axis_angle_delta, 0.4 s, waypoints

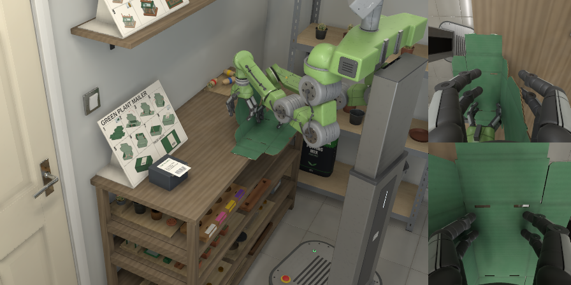R 483 -126 17, 0 0 -100, -97 -23 0, 81, tips 18 -49 147, 18 48 147, -18 48 147, -18 -49 147. L 490 96 151, -3 -1 -100, 97 23 -3, 64, tips 18 40 147, 18 -40 147, -18 -40 147, -18 41 147. Base. Camera -714 1699 1306, 54 -64 -55, -75 -66 2

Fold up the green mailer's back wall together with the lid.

right position: -0.3 -0.1 -1.5; rotation: -0.52 0.52 -0.67 0.7; gripper: 8.1; thumb: 0.0 0.0 0.0; index: 0.0 0.0 0.0; middle: 0.0 0.2 0.1; ring: 0.0 0.0 0.1
left position: 6.3 2.0 -1.5; rotation: -0.22 0.98 0.01 6.0; gripper: 6.4; thumb: 0.0 0.0 0.0; index: 0.0 0.0 0.0; middle: 0.0 0.0 0.0; ring: 0.0 -0.4 -0.1
base: 0.0 0.0 0.0
